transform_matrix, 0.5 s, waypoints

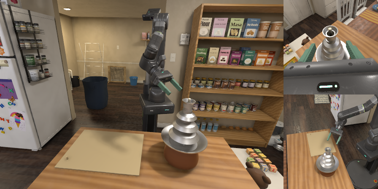R 547 -65 350, 72 47 -50, 55 -84 0, 82. Base. Camera 1148 -330 565, -92 16 -35, 16 99 3
matrix: 0.421 0.546 0.725 0.547 0.278 -0.838 0.470 -0.065 0.864 0.003 -0.504 0.350; gripper: 0.082
base: 0.000 0.000 0.000

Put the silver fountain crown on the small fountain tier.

matrix: 0.423 0.548 0.722 0.519 0.279 -0.837 0.471 -0.083 0.862 0.002 -0.507 0.360
